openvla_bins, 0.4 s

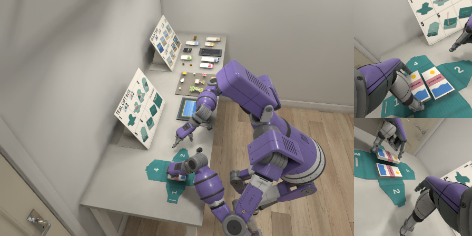R 32 142 1451, -11 68 73, -88 27 -39, 72, tips 15 -13 123, 15 106 124, 6 44 74, -10 41 66. L 2 284 1302, 6 59 81, 98 11 -16, 58, tips 15 2 124, 15 -99 125, 7 -45 62, -10 -43 56. Base. Camera 1163, -4 -71 -71

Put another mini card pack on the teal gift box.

128 128 128 128 128 128 191 128 128 128 128 128 128 128 128 128 128 128 128 128 127 129 128 128 128 115 128 128 128 128 128 128 128 128 128 128 128 128 128 128 128
